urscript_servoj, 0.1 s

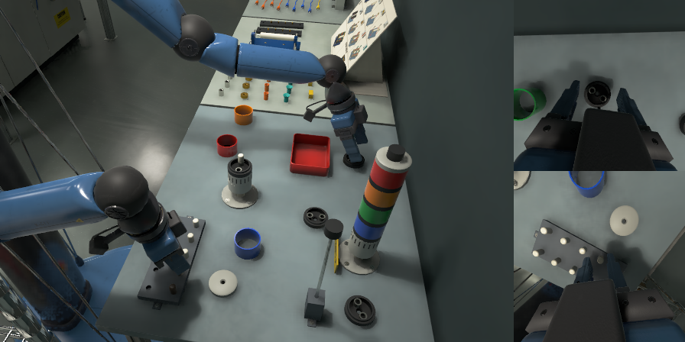R joints -3 -17 125 8 -96 -30, 371 -169 883, 21 15 -97, 57 -82 0, 28. L joints 3 39 45 12 -58 -25, 753 217 872, 46 -14 -88, -30 -95 0, 68. Torso joints 729. Base. Camera 544 -560 1503, -5 72 -69, 100 9 2
servoj([-0.0544, -0.2890, 2.1783, 0.1396, -1.6697, -0.5278]) # right
rq_move(179) # right
servoj([0.0579, 0.6890, 0.7829, 0.2023, -1.0061, -0.4287]) # left
rq_move(71) # left
set_torso([0.729])
set_base([0.000, 0.000, 0.0000])

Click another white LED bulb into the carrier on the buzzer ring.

servoj([-0.0542, -0.2954, 2.1411, 0.1393, -1.6266, -0.5342]) # right
set_base([0.000, 0.000, -0.0001])
